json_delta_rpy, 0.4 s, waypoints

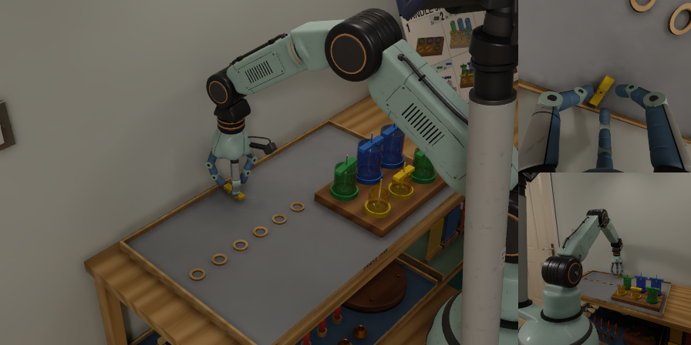R 581 57 52, 1 0 -100, 10 99 0, 38, tips 0 -27 146, 23 13 147, -24 14 147. Base. Camera -315 882 948, 57 -58 -58, -72 -70 -1

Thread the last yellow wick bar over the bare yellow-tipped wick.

{"arm": {"position": {"x": -0.7, "y": 1.4, "z": -18.7}, "rotation": {"roll": 0.0, "pitch": 0.0, "yaw": -0.5}, "grip": 0.28, "index": {"index_x": -0.3, "index_y": 0.9, "index_z": -0.8}, "middle": {"middle_x": -0.1, "middle_y": -0.2, "middle_z": 0.0}}, "base": {"forward": -0.2, "left": 0.2, "turn_left": 0.0}}
